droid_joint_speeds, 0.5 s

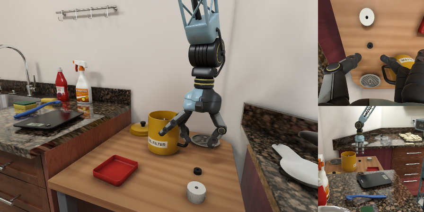R joints 77 69 19 84 -34 33 -106, 378 -673 129, 1 -1 -100, 42 91 -1, 54, tips 0 -40 176, 30 124 157, 0 37 178, -30 124 157. Torso joints 789. Camera -112 -523 368, 97 -2 -25, -2 -100 3

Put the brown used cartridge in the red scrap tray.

[-0.05, -0.36, 0.06, 0.18, 0.16, 0.16, 0.33, 0.65, 0.000, 0.000, 0.000, 0.000, 0.000, 0.000, 0.000, 0.000, 0.000, 0.000, 0.000, 0.000, -0.002]
